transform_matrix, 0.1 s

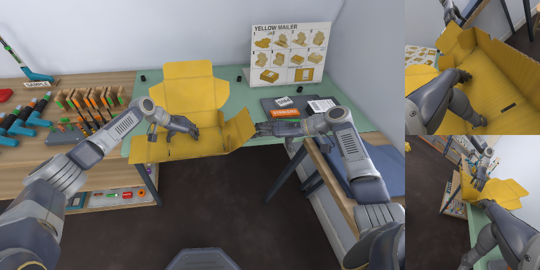R 515 -287 810, 7 23 -97, 29 93 24, 96, tips 15 -37 106, 21 130 107, 2 131 108, -13 131 104, -30 124 85. L 586 61 774, 12 -2 -99, -7 100 -3, 96, tips 16 13 122, 21 -106 124, 3 -106 125, -13 -107 122, -28 -103 103. Base. Camera 105 -4 1399, 62 -3 -78, -4 -100 0
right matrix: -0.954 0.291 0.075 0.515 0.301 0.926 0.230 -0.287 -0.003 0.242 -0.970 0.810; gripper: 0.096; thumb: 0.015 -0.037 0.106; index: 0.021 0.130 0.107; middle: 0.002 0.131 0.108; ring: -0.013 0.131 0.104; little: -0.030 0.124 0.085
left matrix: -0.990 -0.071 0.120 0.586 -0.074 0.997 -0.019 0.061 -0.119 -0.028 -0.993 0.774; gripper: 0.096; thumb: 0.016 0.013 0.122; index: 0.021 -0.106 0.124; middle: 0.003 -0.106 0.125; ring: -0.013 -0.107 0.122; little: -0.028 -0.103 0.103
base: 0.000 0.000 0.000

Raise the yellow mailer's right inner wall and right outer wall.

right matrix: -0.961 0.267 0.068 0.535 0.276 0.935 0.224 -0.281 -0.004 0.234 -0.972 0.825; middle: 0.003 0.132 0.107; ring: -0.013 0.131 0.105; little: -0.031 0.125 0.084
left matrix: -0.994 -0.048 0.101 0.582 -0.048 0.999 0.010 0.062 -0.101 0.005 -0.995 0.758; gripper: 0.090; thumb: 0.012 0.007 0.123; index: 0.021 -0.107 0.124; middle: 0.009 -0.099 0.127; ring: -0.013 -0.106 0.122; little: -0.028 -0.104 0.102
